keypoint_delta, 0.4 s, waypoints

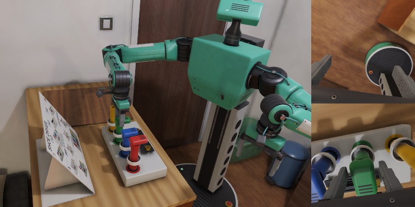R -96 656 975, 0 100 2, -42 -2 91, 56. L 394 554 645, 1 100 0, -70 0 71, 110. Base. Camera 833, 5 49 87, 99 -11 0

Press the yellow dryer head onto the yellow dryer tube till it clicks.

R500473504499500501499499501 L501500500498500500498501500 B500500500
